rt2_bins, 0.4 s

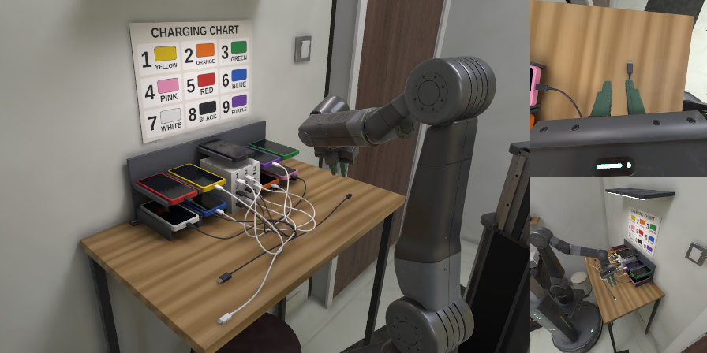R -4 -473 947, -38 -32 -87, -64 77 0, 19. Camera 550 414 1384, -31 -86 -41, -94 34 2

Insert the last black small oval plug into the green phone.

0 94 123 99 128 128 96 211
